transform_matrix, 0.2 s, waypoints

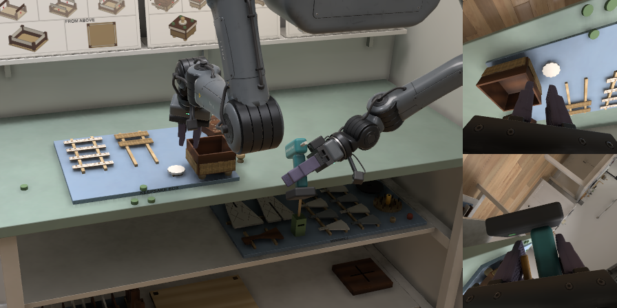R 119 20 864, -12 91 -39, -78 15 61, 51. L 306 212 900, 32 -6 -95, 45 89 9, 24. Base. Camera -1166 676 1630, 83 -33 -44, -35 -94 4
right matrix: -0.615 -0.779 -0.125 0.119 -0.376 0.151 0.914 0.020 -0.693 0.609 -0.386 0.864; gripper: 0.051
left matrix: -0.837 0.446 0.318 0.306 0.452 0.890 -0.059 0.212 -0.309 0.095 -0.946 0.900; gripper: 0.024
base: 0.000 0.000 0.000

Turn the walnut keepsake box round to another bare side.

right matrix: -0.615 -0.779 -0.125 0.119 -0.376 0.150 0.915 0.021 -0.694 0.609 -0.385 0.864; gripper: 0.050
left matrix: -0.951 0.265 0.158 0.319 0.264 0.964 -0.025 0.204 -0.159 0.018 -0.987 0.899
